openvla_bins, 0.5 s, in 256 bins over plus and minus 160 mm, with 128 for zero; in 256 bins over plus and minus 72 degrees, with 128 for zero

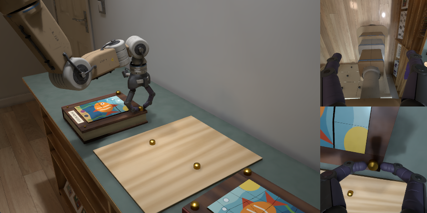R -70 12 1117, 3 90 44, 74 -31 60, 24, tips 0 -21 130, 0 20 130. L -694 -136 828, 3 90 44, 84 -26 48, 126, tips 0 75 146, 0 -74 147. Base. Camera 551, -3 -90 -44

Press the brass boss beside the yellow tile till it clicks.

127 116 122 128 128 128 48 128 128 128 128 128 128 128 128 128 128 128 128 255 128 128 128 128 128 128 128 128 128
